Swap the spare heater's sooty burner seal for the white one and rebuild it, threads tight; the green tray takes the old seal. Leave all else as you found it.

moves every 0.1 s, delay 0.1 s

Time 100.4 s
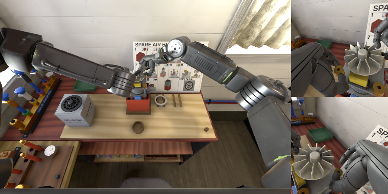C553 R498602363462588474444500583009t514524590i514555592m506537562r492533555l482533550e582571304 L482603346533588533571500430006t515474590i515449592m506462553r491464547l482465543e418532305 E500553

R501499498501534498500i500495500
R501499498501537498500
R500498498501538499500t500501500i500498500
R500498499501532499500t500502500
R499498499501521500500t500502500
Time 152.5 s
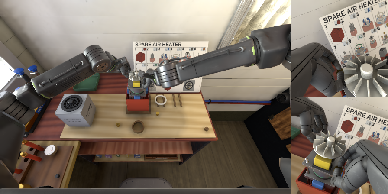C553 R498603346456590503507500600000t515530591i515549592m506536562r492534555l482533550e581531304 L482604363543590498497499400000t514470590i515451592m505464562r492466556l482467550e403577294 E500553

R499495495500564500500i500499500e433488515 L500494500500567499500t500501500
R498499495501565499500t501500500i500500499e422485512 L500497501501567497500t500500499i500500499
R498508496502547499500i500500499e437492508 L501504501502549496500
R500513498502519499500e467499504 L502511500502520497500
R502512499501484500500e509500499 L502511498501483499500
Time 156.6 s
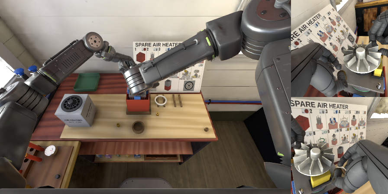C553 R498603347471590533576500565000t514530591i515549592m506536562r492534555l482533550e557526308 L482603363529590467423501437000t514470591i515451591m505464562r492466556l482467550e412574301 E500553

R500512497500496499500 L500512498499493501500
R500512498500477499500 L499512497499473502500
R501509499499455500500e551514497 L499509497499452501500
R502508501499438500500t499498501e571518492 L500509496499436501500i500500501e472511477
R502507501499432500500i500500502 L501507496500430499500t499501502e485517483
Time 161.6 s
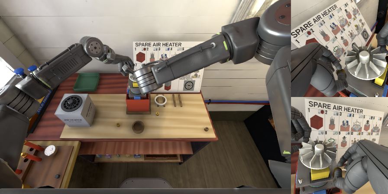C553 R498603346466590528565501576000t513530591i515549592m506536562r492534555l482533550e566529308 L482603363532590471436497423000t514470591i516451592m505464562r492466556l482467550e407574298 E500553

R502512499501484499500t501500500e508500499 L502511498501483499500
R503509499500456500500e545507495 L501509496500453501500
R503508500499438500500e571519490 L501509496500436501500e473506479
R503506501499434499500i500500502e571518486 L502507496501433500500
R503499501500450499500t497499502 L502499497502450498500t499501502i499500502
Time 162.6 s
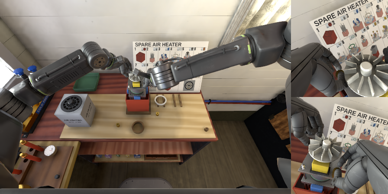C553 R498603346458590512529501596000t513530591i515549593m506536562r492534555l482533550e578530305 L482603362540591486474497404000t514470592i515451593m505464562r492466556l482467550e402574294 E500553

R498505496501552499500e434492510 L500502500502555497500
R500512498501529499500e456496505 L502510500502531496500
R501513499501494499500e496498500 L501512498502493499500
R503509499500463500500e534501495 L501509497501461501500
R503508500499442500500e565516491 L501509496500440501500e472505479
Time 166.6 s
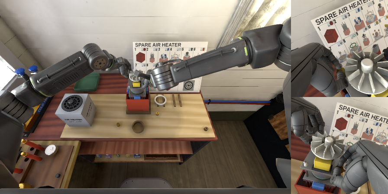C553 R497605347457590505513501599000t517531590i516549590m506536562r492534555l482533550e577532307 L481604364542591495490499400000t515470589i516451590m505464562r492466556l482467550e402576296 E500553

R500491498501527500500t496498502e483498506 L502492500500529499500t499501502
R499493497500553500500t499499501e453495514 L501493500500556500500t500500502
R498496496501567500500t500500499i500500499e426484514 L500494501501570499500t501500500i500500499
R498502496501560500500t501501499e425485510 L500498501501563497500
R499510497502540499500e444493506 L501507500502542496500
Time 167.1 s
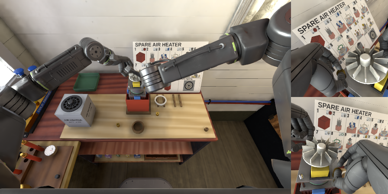C553 R498602347463590523556502583001t514529591i515549592m506536562r492534555l482533550e570529307 L481603363533591474445497417001t514470591i515451592m505464562r492466556l482467550e405573297 E500553

R501513498502508499500 L502511499502508497500
R503510499501475499500 L502510498501473500500
R503508499499449500500e559517495 L501509496500447501500
R503508501499435500500e574521490 L501509496500433501500t499499501e475506481
R503504501500438500500 L502505496501436499500
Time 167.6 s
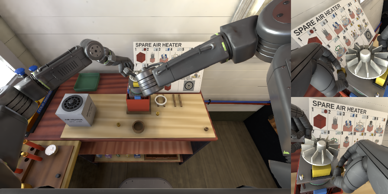C553 R498605347461590521548500588000t516531589i515549590m506536562r492534555l482533550e565527309 L482605364537591480454498411001t515470589i516451590m505464562r492466556l482467550e406574299 E500553

R503496501501456500500t497499502 L502497498502456498500i500500502
R502491500501485500500i500500503 L502492499501485498500
R501491499500519500500t496498502e489497503 L502492500500521499500t499500502i499500502
R500493497500546500500i500500501e462497512 L502493500500548499500t499500502
R499495495501564500500t500499500e439498517 L500494500500566499500t500500501
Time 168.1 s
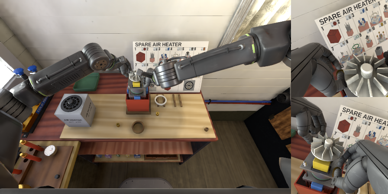C553 R498603346457590507518501598000t513530591i515549593m506536562r492534555l482533550e579529304 L482603363541591491484498401000t514470591i515451592m505464562r492466556l482467550e402574294 E500553

R498499495501564500500t501500499i500500499e428495514 L500497501501566497500t501500499i500501499
R498508496502546499500e442500510 L501504500501548497500t501500499
R500514498501519499500e469503505 L502511499502520497500
R502512499501484500500e508501499 L501511498501483499500
R503508499500456500500e546506494 L501509496501454501500e474508480
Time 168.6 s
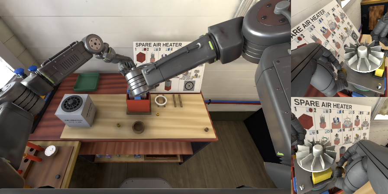C553 R498604346470590532572500569000t515530589i516549591m506536562r492534555l482533550e559529309 L482604363530590468428500430000t515470590i515451591m505464562r492466556l482467550e410573300 E500553

R503508500499437500500e571519489 L501509495500435501500i500500501e476515478
R503505501499433499500t498500502e569520486 L502506496501432499500
R502498501500450500500i499500502e549509486 L502498497502449498500t499501502
R502491500501477500500i499500503 L503492499502476498500i499500503
R501491499501514500500t497499502e495497501 L502492500500515499500t499501503
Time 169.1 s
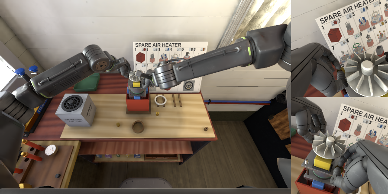C553 R498604347457590503508501600000t516531590i516549591m506536562r492534555l482533550e579531306 L481604364542591497495499400000t515469589i516451591m505464562r492466556l482467550e403576295 E500553

R500492498501543500500e465496511 L502493500499546499500
R499495496501563500500t500499500e436489515 L500494500500566499500t500500501
R498499495501566500500t500500499i500500499e422484512 L500496501501569497500t500500499i500501499
R498507496502549499500e435491508 L501503501502551496500
R500513498502522499500e464498504 L502510499502524497500
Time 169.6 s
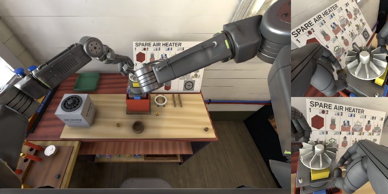C553 R498602346466590527564502577000t514530591i515549592m506536562r492534555l482533550e566528308 L482603363531590471436497423000t514470591i515451592m505464562r492466556l482467550e407573298 E500553

R502512499501487500500 L502511498502486499500
R503508499500458500500t500500501e546511497 L501509496501456501500e474506481
R503508500499439500500t500500501i500499501e571521492 L501509496500437501500i500500501
R503506501500433499500 L502508496500432500500
R502500501500448500500t498499502 L502500497501447498500t500500502
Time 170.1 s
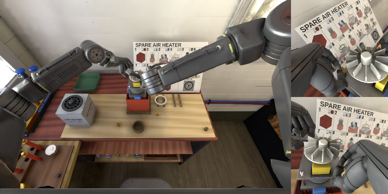C552 R498605347459590516537501593000t517531589i516549590m506536562r492534555l482533550e569529309 L481605364539591484465498406000t515470589i516451590m505464562r492466556l482467550e404575297 E500553

R502492500501471500500t497499502 L502493498501471497500
R501491499501507500500t496499502i499500503e499496499 L502492499500508498500t500500503i499500503
R500492498501539500500e473498509 L501493500500541499500i499499502
R499494496501561500500t499500500i500501500e444496515 L500494500500563500500t500500501i500499500
R498497495501568500500t501500499i500500499e425491514 L500495501501570498500t500500499i500500499
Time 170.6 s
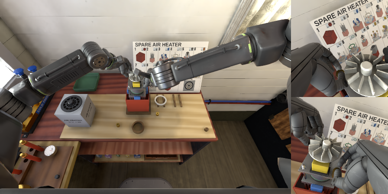C553 R498602346458590512529501596000t513530592i515549593m506536562r492534555l482533550e577529305 L482603362540591486473497404000t515470592i515451593m505464562r492466556l482467550e402574294 E500553

R498505496501553500500e434492509 L501502501502555497500
R499513497501529499500e458500506 L502509500502531496500
R502513498501493499500e500506502 L502512498502494499500
R503509499500463500500e539509497 L501509496501461501500e476505482
R502508499499442500500e569523493 L501509495500440501500
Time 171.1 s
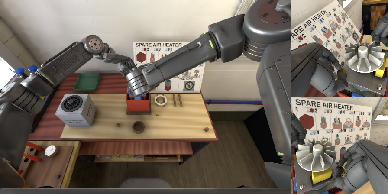C553 R498604347468590530568500573000t516530590i515549591m506536562r492534555l482533550e559527309 L482604363532590470432499426000t515470590i515451591m505464562r492466556l482467550e410574300 E500553

R502507501499433500500e574524487 L501508495500431500500
R502501501500444500500t497499502 L502502496501443498500
R502493500 L502494498t499501503
R501491499501499500500t496499502i499500503 L502492499501500498500t499501503i500501503
R500491498501531500500e478500508 L502492500500533499500
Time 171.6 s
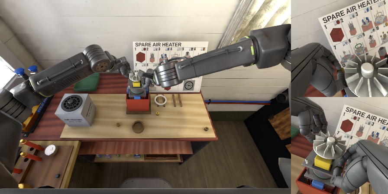C553 R498604347457590502506501600000t515530591i515549592m506536562r492534555l482533550e581531305 L481604363543590498498499400000t514470590i515451591m505464562r492466556l482467550e402574295 E500553

R499494496501554500500t499500500i500499500e451495515 L501494500500557499500
R499496495501566500500t501500499i500500499e427484514 L500495500501568499500t500500499i500500499
R498497496502558500500e428482509 L500495501502560497500
R499498497502538499500e449485503 L502495500502540496500
hold
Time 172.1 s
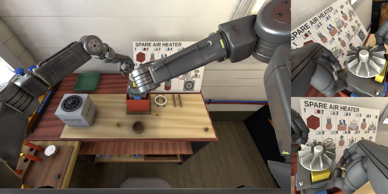C553 R498602346467590529568501573000t514530590i515549592m506536562r492534555l482533550e564528308 L482603363531590469432498427000t514470591i515451592m505464562r492466556l482467550e407572299 E500553

hold
R502499498
hold
hold
hold
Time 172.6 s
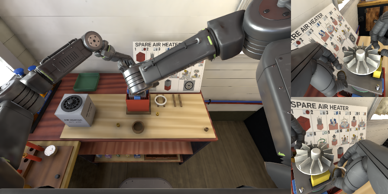C553 R498602346471590533575500566000t514530590i515549592m506536562r492534555l482533550e557526308 L482602362529590467425500434000t514470591i515451592m505464562r492466556l482467550e410572301 E500553

hold
R501508499 L501508499500500501500
R501515500500497500500 L500515499500497501500
R502515501500479501500 L499515499500478501500e485503490
R502510501499459501500e546510497 L499510498500457501500
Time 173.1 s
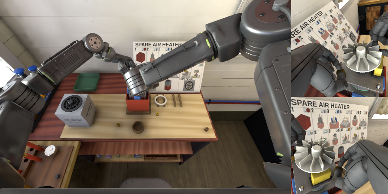C553 R498604347471590533574500567000t515530590i515549591m506536562r492534555l482533550e557527309 L482604363529590468426500433000t515470590i516451591m505464562r492466556l482467550e411573301 E500553

R502508501499443500500e569521493 L500510497499440501500e471504479
R502508502499435500500t498500502 L501509497500433500500e482512483
R502502502500445500500 L501503498501444498500
R501494501501465500500i500500503 L501495499502464497500t498501503i499501503
R500491500501497500500t496500502 L501492500500497498500
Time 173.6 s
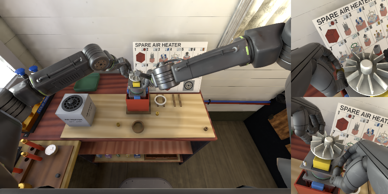C552 R498604347456590504511501599000t517530590i515548590m506536562r492534555l482533550e578531307 L481604364542591496492499400000t515470589i516451590m505464562r492466556l482467550e402574296 E500553

R500492499500529500500i499501503e482498506 L501493501499530499500
R499494496500553500500i499500500e455497514 L500494500499555500500
R499496495501565500500t501500499i500500499e436499517 L500495500500567499500i500500499
R498501495501560500500e432496513 L500498501501562497500
R499510496501541499500e448499508 L502506500501542496500t501500499
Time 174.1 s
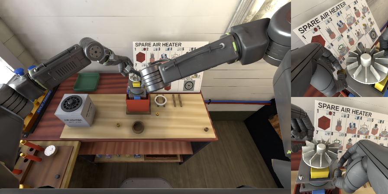C553 R498602347463590523556501583000t514530591i515549592m506536562r492534555l482533550e571529307 L482603363534591474446496416001t514471592i515451592m505464562r492466556l482467550e404572297 E500553

R500514498501511499500 L502512499502512498500
R502511499501477499500 L501511498501476500500
R502509499500451500500e553510493 L501510496500449501500t500499500e474508479
R502508500499434500500t499499502e573520488 L501510496500433501500t499499501e477515478
R503504501500436500500t497499502 L502505496501435499500
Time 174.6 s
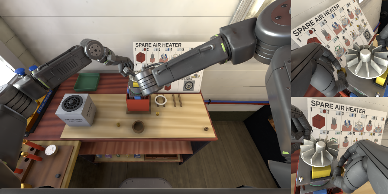C552 R498605348462590521549500587000t517531589i516549590m506536562r492534555l482533550e565529310 L481605364537591479453498412001t516470589i516451590m505464562r492466556l482467550e406573299 E500553

R503497500501455500500i499500503 L502497498502454498500i500500503
R502492500501484500500 L502492499501484498500t499499502
R501492498500520500500t496498502e487499504 L502493500500521499500t499499503
R500493497500548500500e462500513 L502494501500550500500i499500502
R499495495500566500500t500499500e438500518 L500495501500567499500t500501500i499500500
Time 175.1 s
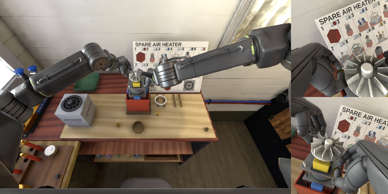C553 R498603346457590507519501598000t514530591i515549593m506536562r492534555l482533550e580531304 L482603363541591491483498401000t514469591i516451593m505464562r492466556l482467550e402575294 E500553

R498500495501564500500t501500499i500500499e426490513 L500497501501566497500t500501499i500500499
R498508497502545499500e440494509 L501505500501547496500
R500513498502515499500e470496503 L502511499502517497500
R502511499501481499500e511497498 L501510498502480499500
R503509499500453500500e548507493 L501509496501451501500e472505480
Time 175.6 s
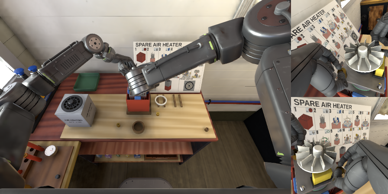C553 R498604347469590532572500570000t515530589i515549591m506536562r492534555l482533550e560529309 L482604363530590468428499430000t515470590i516451591m505464562r492466556l482467550e411574300 E500553

R503508500499437500500e571520489 L501509496500435501500
R503506501500435500500t498500502 L502507496500434499500
R503498501500452500500 L502499497501451498500t499500502
R502492500501478500500t497499502i500500503 L502493499501477498500t499500503i499500503
R501491499501513500500t496499502 L502492500501514499500
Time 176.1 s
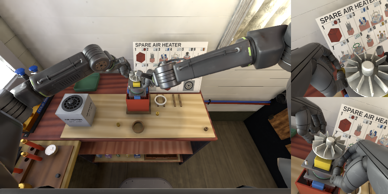C553 R498604347456590503508501600000t517531590i515549590m506536562r492534555l482533550e580532306 L481604364542591497496499400000t514470589i516451591m505464562r492466556l482467550e402575296 E500553

R500492498501542500500t496499502e469500511 L502493500500544500500i499500502
R499495496500561500500t499500500e446501517 L501495500500564499500
R498498495501566500500t501500499i500500499e426491515 L500496501501569498500i500500499
R498506496501550500500e435490509 L501503501502553496500t500500499
R500513497502526499500 L502510499502527497500
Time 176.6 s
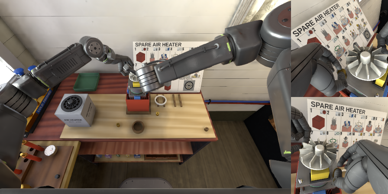C553 R498602347465590526563502578000t514530591i516549592m506536562r492534555l482533550e568531308 L481603363531590471438497422000t514470592i515451593m505464562r492466556l482467550e406572298 E500553

R502513499501490499500 L502512498501489499500
R503509499500460500500 L501510496500458501500e475506481
R503508500499439500500e568518490 L501510495500438501500e474513477
R502507501499432500500e572520486 L502508496501431500500e485518482
R502500501500447500500t497499502i499499502 L502501497502446498500i500501502e495514491
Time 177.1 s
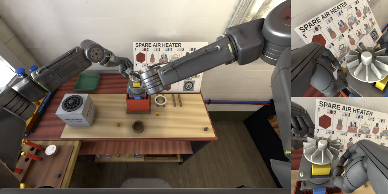C552 R498605348459590516539501592000t517531589i516549590m506536562r492534555l482533550e569529309 L481605364538591483464498407000t515469589i515450590m505464562r492466556l482467550e405574298 E500553

R502493501501470500500i499499503 L503493499502469498500t499501503
R502491499501507500500t496498502 L502492500501507498500i500501503
R501492498501538500500t496498502e472501510 L502493500500540499500
R500494496501560500500t499499500e448503517 L501494500500563499500i499500500
R498497495501568500500t501500499i500500499e426490515 L500496500500570498500i500500499
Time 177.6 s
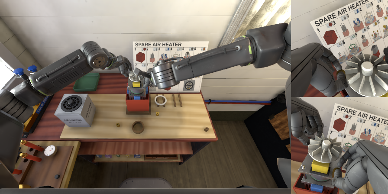C553 R498603346458590511529501596001t513529591i515549593m506536562r492534555l482533550e579531305 L482603363540591487474497404000t514470591i515451593m505464562r492466556l482467550e402575294 E500553

R498505496501553499500t502501499e433491510 L501502501501555497500t501500499
R499512497502529499500e455494505 L502510500502531497500
R501513499501493499500e496498500 L501511498502494499500
R502509499500463500500e534501495 L501510496501461501500
R503508500499442500500e566517491 L501509496500440501500t499499501e471506478
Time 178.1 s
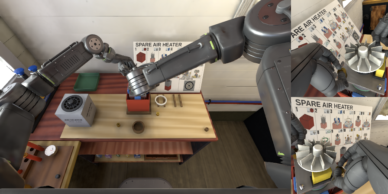C553 R498604347468590530568500573000t516530589i515549591m506536562r492534555l482533550e560528309 L482604363531590470432499426000t516470590i516451591m505464562r492466556l482467550e410574300 E500553

R502507501499433500500e572522487 L501509495500431500500
R502502501500444500500t497499502e557514486 L502502497501444498500i499500502
R502494500t496499502i499500503 L503494498502465498500t498500502
R502491500501500500500e505497497 L502493500501501498500i499501503
R501492498501533500500t496498502e477498508 L502493500500535499500t499500502
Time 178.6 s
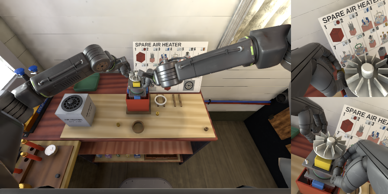C553 R498604347456590502506501600000t515531590i515548591m506536562r492534555l482533550e581531305 L482604363542591498498499400000t514470590i515451591m505464562r492466556l482467550e403575295 E500553

R499494497501557500500t499499500e452501516 L501494500500559499500
R498497495501568500500t501500499i500500499e429495517 L500495500501570499500t501500500i500500499
R498503496501557500500e431491511 L500501501501559497500i500500499
R499511497502535499500e450494506 L501508500
R501513498502500499500e488498501 L502512498501501498500
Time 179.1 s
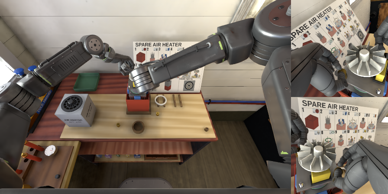C553 R498603347468590530570502572000t514530590i515549592m506536562r492534555l482533550e564530309 L482603363530590469431498428000t515470591i515451592m505464562r492466556l482467550e408573299 E500553

R502509499501468500500 L501510497501467500500
R502508500499445500500e561514492 L501510496501443501500e470505478
R502508501499433499500t499499502e574520487 L501510495500432501500t499500501
R503503501500441499500t498499502i500500502 L502504496501440499500
R503495500501460500500 L503496498502460498500
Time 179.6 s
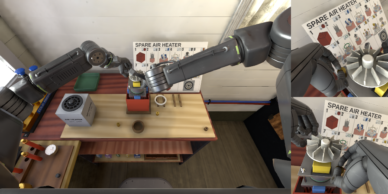C552 R498605348458590511527501596000t517531589i516549590m506536562r492534555l482533550e573530309 L481604364540591488476498403000t516470589i516451590m505464562r492466556l482467550e403574297 E500553

R502491500501492500500t496498502i499500503 L502493499501492498500
R500491498500525500500t496498502e485497505 L502493500500527499500t499501502i500499502
R499493497500550500500t498499501e456494513 L501494500500553499500
R498496495501564500500t501500500e431486515 L500495500500567499500
R498498495502561500500i500500499e425482510 L500494500501564497500i500500499
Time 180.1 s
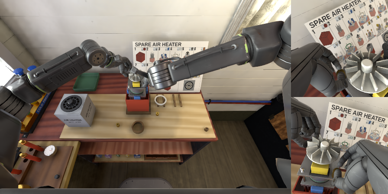C553 R498602346459590515537502593001t513529591i515549593m506536562r492534555l482533550e576530306 L482603362538591482464497407001t514471591i515451592m505464562r492466556l482467550e402572295 E500553

R499498497502543499500t501501499 L502495500502545496500t501499499
L503496499
hold
hold
hold
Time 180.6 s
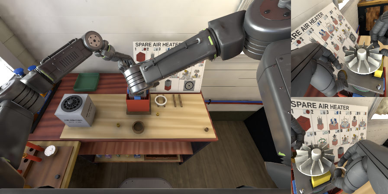C553 R498602346471590533575500566000t514530591i515549592m506536562r492534555l482533550e558526308 L482602362529590467425500434000t515470590i515451591m505464562r492466556l482467550e411572301 E500553

hold
R500500499
hold
R501503499 L501503498
R501510499 L501510498
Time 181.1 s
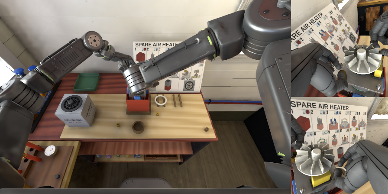C553 R498602346471590533575500566000t514530590i515549592m506536562r492534555l482533550e557526308 L482602362528590467425500434000t515470590i515451591m505464562r492466556l482467550e411572301 E500553

R501514499500492500500 L500515498500491500500
R501512499500471500500 L499513499500469501500e479502486
R501509500500450500500e556513495 L499510497500448501500e471504479
R501508501499436500500e573520490 L500509496499435501500i499500502e475508480
R502506501500435500500t498499502e567517486 L501506497500434499500t498501502
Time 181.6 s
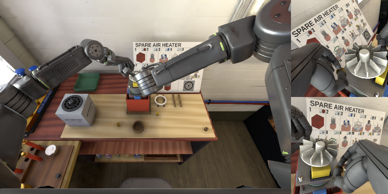C552 R498605348462590522550500586000t516531589i515549590m506536562r492534555l482533550e564528310 L482605364536591479452499412000t516469589i516450590m505464562r492466556l482467550e406573299 E500553

R502498501500453500500 L501499498501451498500
R501492500501478500500t496499502i499500503 L501493499501477498500t497502503i499501503
R500491499500514500500 L501493500500514499500i499501503
R499493497500542501500t496498501i500500502e469500511 L500494501499544499500
R499495495500560501500t500499500i500499500e444498516 L500495501500563499500
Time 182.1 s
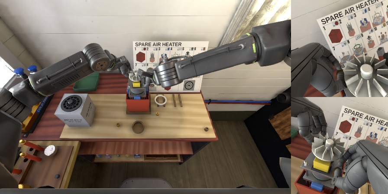C553 R498602346457590506515501599000t513530591i515549593m506536562r492534555l482533550e580529304 L482603363542591493488498401000t514470591i515451593m505464562r492466556l482467550e402574295 E500553

R498498495501566500500t501500500i500500499e430495515 L500496501500568498500i500500499
R499505496502551499500e438499511 L501502501501553497500t501500500
R500513497502528499500e461504507 L502510500501529497500
R502513499501493499500e498502501 L502511498502493498500t501499499
R502510499500463500500e535502495 L501511497501461500500e476506482
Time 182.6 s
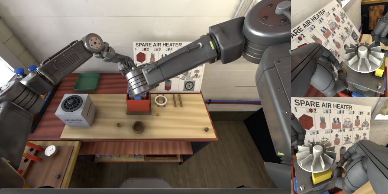C553 R498604346470590532573500568000t514530590i515549591m506536562r492534555l482533550e560529309 L482604363530590467427499431001t515471590i515451592m505464562r492466556l482467550e411573300 E500553

R503509500499441500500e566517491 L501510496500439501500e472513477
R502507502499432500500e573520486 L502509496500430500500i500500501e484518482
R503501502500444500500 L503502497501443499500
R502493501501467500500i500500503 L503494499502466498500t499500502
R501491500501503500500t496499502e502497498 L502493500501503498500i499500503
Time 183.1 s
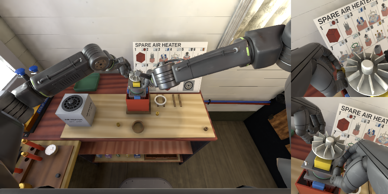C552 R498604347456590504510501600000t517531590i516549590m506536562r492534555l482533550e578532307 L481604364542591496493499400000t514470589i516451590m505464562r492466556l482467550e402576296 E500553

R500492498501536500500e474499509 L502493501500537499500t500500503
R499494496501559500500t499500500e450502517 L501494500500561499500
R498497495501568500500t501500499i500500499e428493516 L500495500500571498500t501500501
R498504496501555500500e432492511 L501501501502557497500t500501499
R500512497e453496506 L502509500i500500499
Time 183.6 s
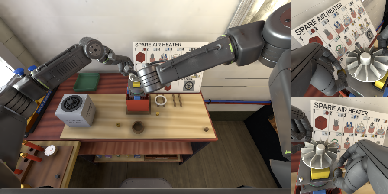C553 R498602347464590526560501580000t514530591i516549592m506536562r492534555l482533550e569531308 L481603363533590472441496420000t515470592i515451593m505464562r492466556l482467550e406573297 E500553

R502513498501497499500e492497500 L502511499502497498500
R503509499500466500500e530500495 L501510497501464500500
R503508499499443500500e563515491 L500510496500441501500e471505479
R502508501499433499500t498499502e573521487 L501509495500431501500e480509482
R502502501501442500500t497499502e558514486 L502503496501442499500t499500502e491509490
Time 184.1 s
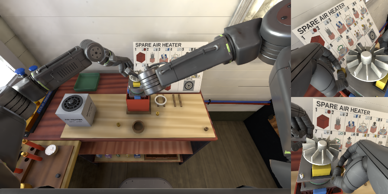C552 R498605348460590518542501591000t517531589i516549590m506536562r492534555l482533550e567529309 L482604364538591482460498408000t515470589i516451590m505464562r492466556l482467550e405574298 E500553

R502494500501463500500i499499503 L502495498502463498500
R502491499501496500500t496499502 L502492499501496498500t499500503i500500503
R501492498500529500500t496498502e483498506 L502493500500530499500
R500494497501553500500t499499501e457502515 L501494500499555499500t499500502i500500501
R498496496501567500500t501500499i500500499e434499518 L500495501500569499500t500501500i500501499
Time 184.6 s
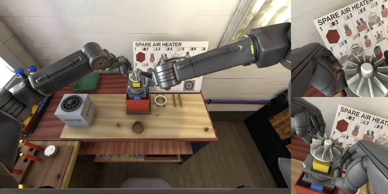C553 R498602346457590509523501597000t513530591i515549593m506536562r492534555l482533550e579530304 L482603363541591490480498402000t514470591i515450593m505464562r492466556l482467550e402574294 E500553

R498502496501560500500e429491512 L500499501501562497500
R499510497501540499500e445494507 L502507500502542496500
R501514498501508499500e479496502 L502512498502509497500
R502510499501474499500e519498497 L501511497501473500500
R502509499500448500500e555511493 L501510496500447501500t500499500e473510478
